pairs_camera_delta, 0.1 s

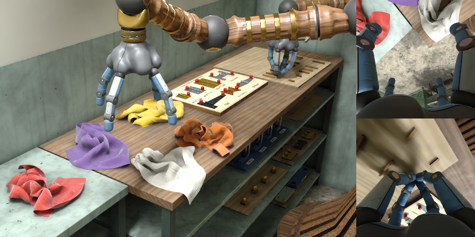R 468 -221 2130, -3 90 43, -56 34 -75, 7, tips 0 -12 178, 12 0 178, 0 14 178, -15 0 178. L -110 -24 1184, -2 90 43, 49 -36 79, 195, tips 0 110 179, 110 0 179, 0 -110 179, -110 0 179. Base. Camera 746, 2 -90 -43

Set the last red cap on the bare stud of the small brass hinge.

R: position x=-24 y=-21 z=-26 rotation rx=+0.0 ry=+0.1 rz=-0.1 grip=-7 thumb thumb_x=+0 thumb_y=+23 thumb_z=-15 index index_x=-32 index_y=+0 index_z=-25 middle middle_x=+0 middle_y=-33 middle_z=-25 ring ring_x=+33 ring_y=+0 ring_z=-24 | L: position x=+0 y=+0 z=+0 | base forward=+0 left=+0 turn_left=+0.0
